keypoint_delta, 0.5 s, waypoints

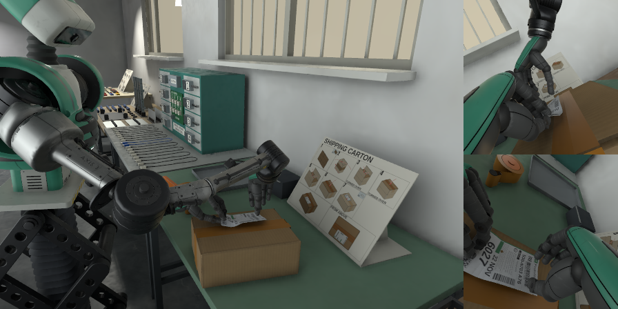R 75 428 815, 0 100 4, -11 -4 99, 30, tips 15 24 125, 21 69 125, 4 70 126, -13 70 122, -27 71 109. L -23 446 784, 78 63 0, -62 76 -18, 0, tips 15 -37 124, 21 -48 125, 4 -49 125, -12 -46 121, -28 -49 109. Base. Camera 574, 0 31 95, 100 -1 0

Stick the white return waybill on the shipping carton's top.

R497532503500499500500499500t500500500i500500500m500500500r500500500l500500500 L500500500500501499501501499t502492497i499507497m500502499r500499500l500499500 B500500500
